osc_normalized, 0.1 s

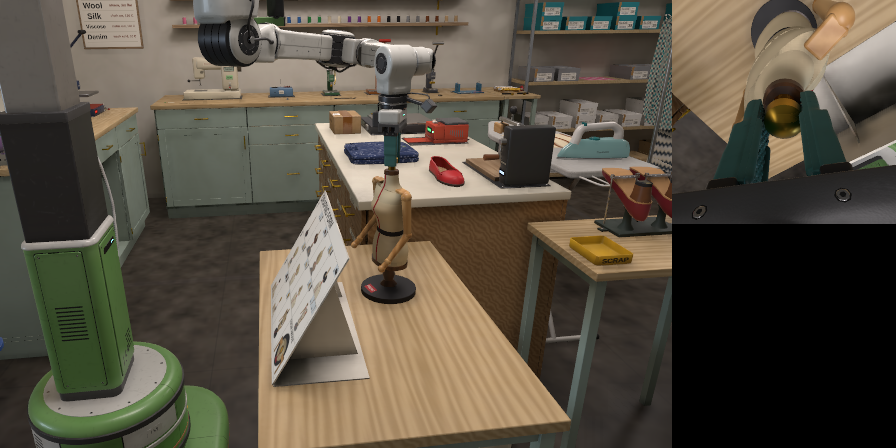R 695 -72 354, 1 0 -100, -44 -90 0, 27. Base. Camera 388 -1273 654, 13 93 -35, 99 -14 -1

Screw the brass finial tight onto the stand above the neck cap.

[0.000, 0.000, 0.000, -0.001, -0.002, -0.050, 1.00, 0.000, 0.000, 0.000]
